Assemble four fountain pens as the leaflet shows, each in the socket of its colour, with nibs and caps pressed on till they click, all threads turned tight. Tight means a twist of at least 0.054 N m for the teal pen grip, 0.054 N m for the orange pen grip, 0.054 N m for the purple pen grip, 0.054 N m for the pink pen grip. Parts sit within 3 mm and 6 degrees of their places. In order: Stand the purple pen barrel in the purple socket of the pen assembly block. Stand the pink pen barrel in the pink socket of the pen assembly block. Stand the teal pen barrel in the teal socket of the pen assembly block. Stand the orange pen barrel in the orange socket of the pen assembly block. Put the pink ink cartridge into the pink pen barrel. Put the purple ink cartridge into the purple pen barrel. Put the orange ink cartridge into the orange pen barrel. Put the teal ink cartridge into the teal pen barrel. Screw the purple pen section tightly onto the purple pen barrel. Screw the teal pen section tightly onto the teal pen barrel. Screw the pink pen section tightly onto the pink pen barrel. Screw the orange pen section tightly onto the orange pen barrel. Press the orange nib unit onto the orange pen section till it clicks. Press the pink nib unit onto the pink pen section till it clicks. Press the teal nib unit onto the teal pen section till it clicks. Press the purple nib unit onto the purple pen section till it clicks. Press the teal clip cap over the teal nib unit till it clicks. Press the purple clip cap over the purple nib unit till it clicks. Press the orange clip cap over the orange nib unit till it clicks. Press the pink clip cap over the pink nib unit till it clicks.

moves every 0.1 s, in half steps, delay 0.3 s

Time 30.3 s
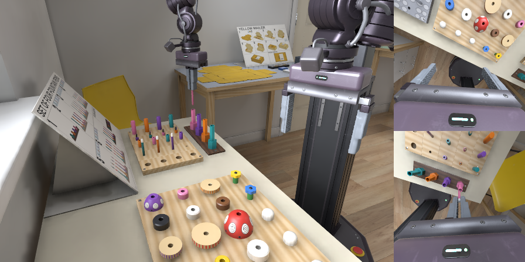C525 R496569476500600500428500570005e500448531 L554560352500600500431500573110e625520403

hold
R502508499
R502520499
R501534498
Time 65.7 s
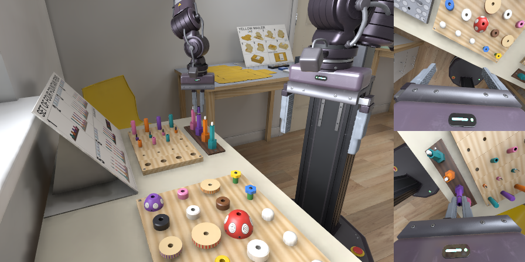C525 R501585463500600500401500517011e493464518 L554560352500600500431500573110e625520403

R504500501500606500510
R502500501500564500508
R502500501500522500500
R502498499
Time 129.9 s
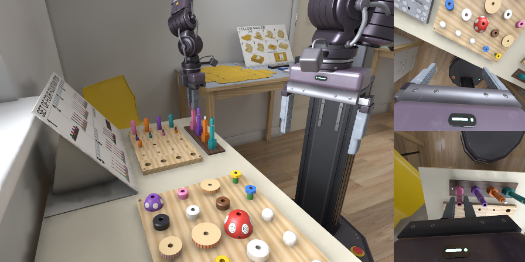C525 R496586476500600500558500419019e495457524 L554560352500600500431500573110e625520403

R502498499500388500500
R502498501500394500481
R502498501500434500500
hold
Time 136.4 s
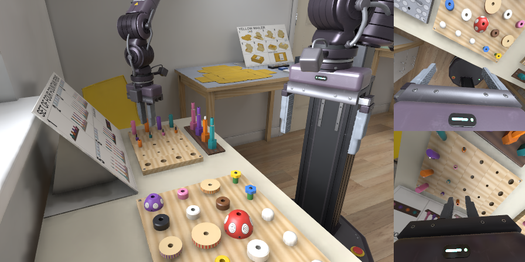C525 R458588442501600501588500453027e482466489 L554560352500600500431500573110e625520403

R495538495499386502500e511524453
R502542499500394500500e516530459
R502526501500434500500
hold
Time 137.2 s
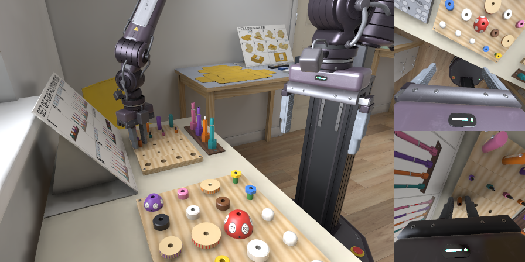C525 R452603436500600500562500579027e484472469 L554560352500600500431500573110e625520403

hold
hold
hold
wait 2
R502490501
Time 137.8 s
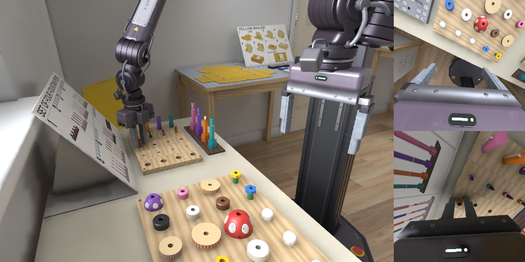C525 R452603436500600500562500578015e484472469 L554560352500600500431500573110e625520403

R502452501
R508416502
R542416512
R581436521
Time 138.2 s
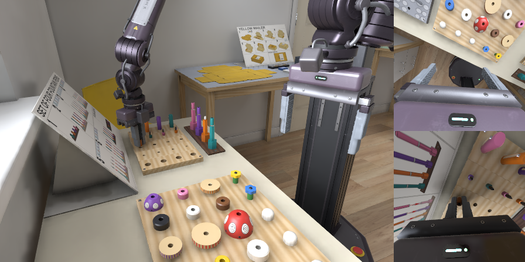C525 R452601436500600500562500578011e484472469 L554560352500600500431500573110e625520403

R599450525e499470572
R603456526e505482572
R603460524e510496567
R604462523
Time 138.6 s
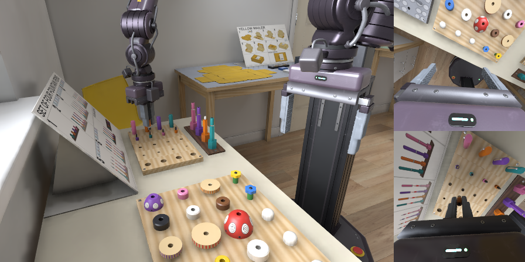C525 R464585439500600500562500578011e480457482 L554560352500600500431500573110e625520403

R605468527
R605476527
R599498525
R585518522e505524505
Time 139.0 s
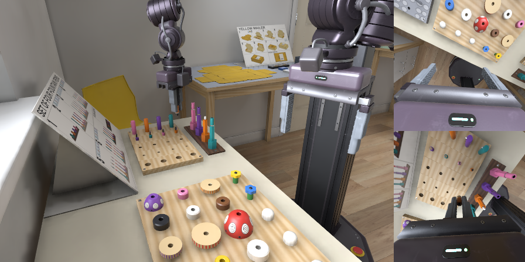C525 R486576445500600500562500578011e482455498 L554560352500600500431500573110e625520403

R551524512e504526499
R516520502
R502512501
hold
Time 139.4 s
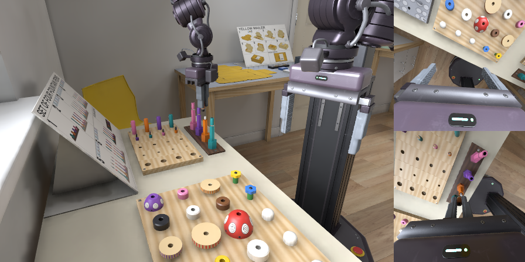C525 R506577450500600500562500579011e484457503 L554560352500600500431500573110e625520403

hold
hold
R502508501
R501518498
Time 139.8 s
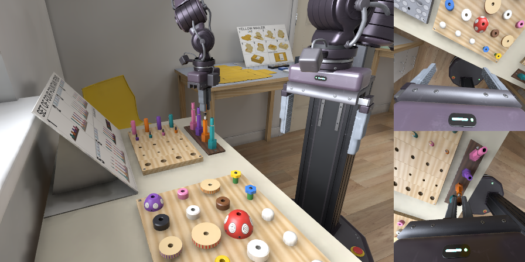C525 R506579450500600500562500578011e484459502 L553560352500600500431500573110e625520403

R502526499
R502526501
R504516501
R502504501
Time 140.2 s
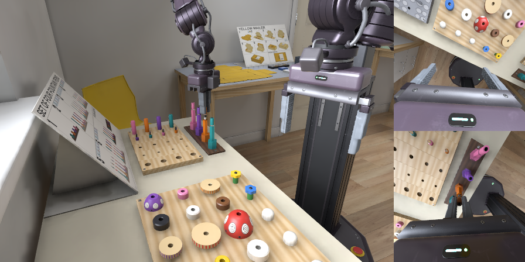C525 R506582450500600500562500578011e484460501 L554560352500600500431500573110e625520403

hold
hold
R502504501500548500500
R502504501500596500500
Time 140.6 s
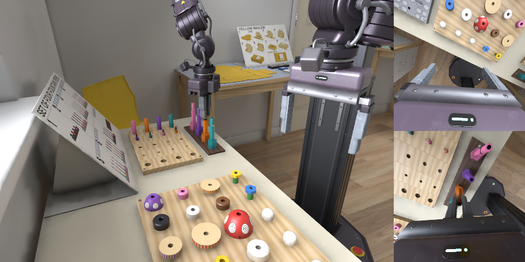C525 R506585450500600500562500579011e484462499 L554560352500600500431500573110e625519403

R502504501500612500500
R502504501500614500500
R502504501500614500500
R502504501500614500500e505510505
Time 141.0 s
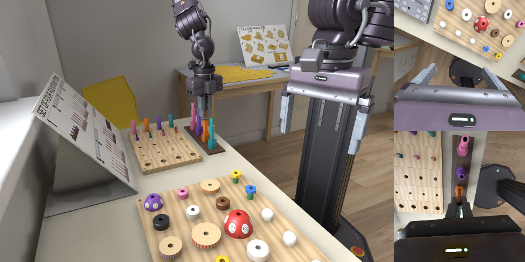C525 R506585450500600500590500543011e484463501 L554560352500600500431500573110e625520403

R502504501500614500500
R502504501500612500500
R504504501500612500500
R504504501500614500500
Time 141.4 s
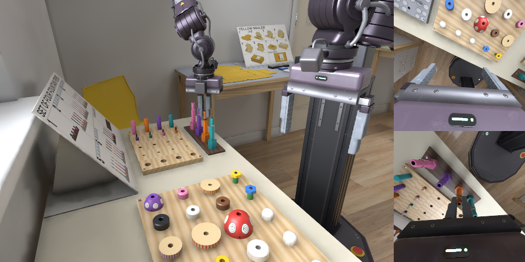C525 R506585450500600500591500459011e486466504 L554560352500600500431500573110e625520403

R504504501500614500500
R502504501500614500500e503508503
R502504501500614500500
R502504501500614500500
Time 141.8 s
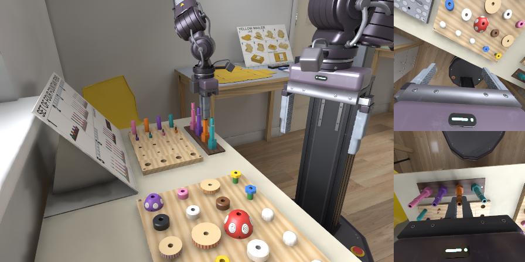C525 R506585450500600500528500404011e488468507 L554560352500600500431500573110e625520403

R502502501500614500500
R502502501500612500500
R502502499500612500500
R502502499500614500500e503506503
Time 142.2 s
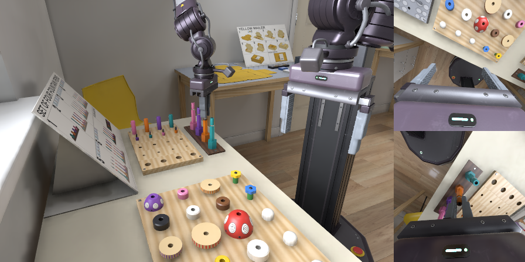C525 R506585450500600500445500417011e489470508 L554560352500600500431500573110e625520403

R502502501500614500500
R502502501500614500500
R502502501500614500500
R502502501498614499500
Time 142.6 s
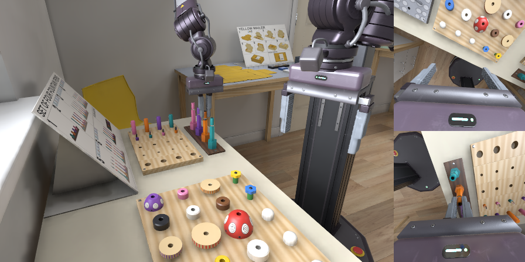C525 R506585450500600500401500487011e491471510 L554560352500600500431500573110e625520403

R502502501500614500500e505506505
R502502501500604500500
R502502501500564500500
R502502501500524500500
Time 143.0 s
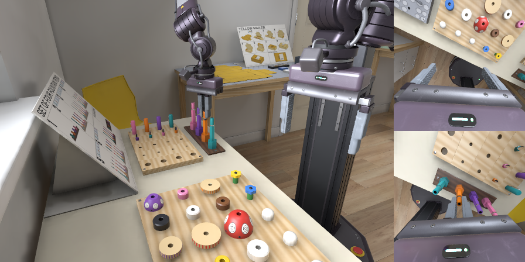C525 R506585450500600500426500568011e493473512 L554560352500600500431500573110e625520403

hold
hold
R502498501
hold
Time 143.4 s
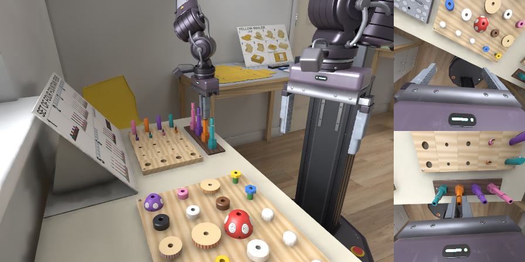C525 R506585450500600500458500591011e493474512 L554560352500600500431500573110e625520403

hold
hold
R502498501500500500510
R502498501500500500508
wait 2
R502500499500496500500
